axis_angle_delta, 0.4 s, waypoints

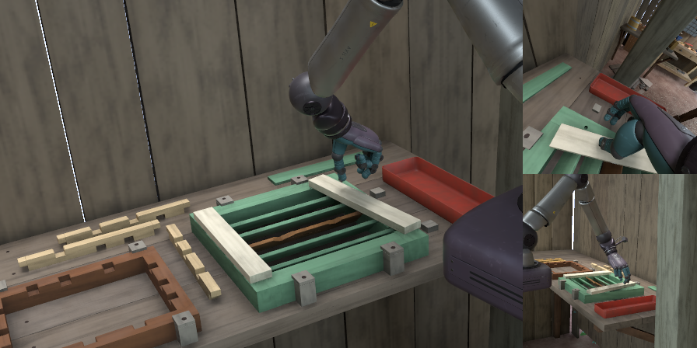R 567 -41 88, 22 -1 -98, -17 -98 -3, 31, tips 15 25 125, 24 70 126, 6 70 126, -10 40 66, -21 39 60. Base. Camera -462 804 680, 78 -48 -40, -56 -82 -10

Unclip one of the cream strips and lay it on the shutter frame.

position: -3.6 1.2 0.2; rotation: 0.02 0.49 0.87 5.1; gripper: 3.7; thumb: 0.0 -0.4 0.0; index: 0.0 0.3 0.0; middle: 0.0 0.3 0.0; ring: 0.0 0.0 0.0; little: 0.0 0.0 0.0
base: 0.0 0.0 0.0
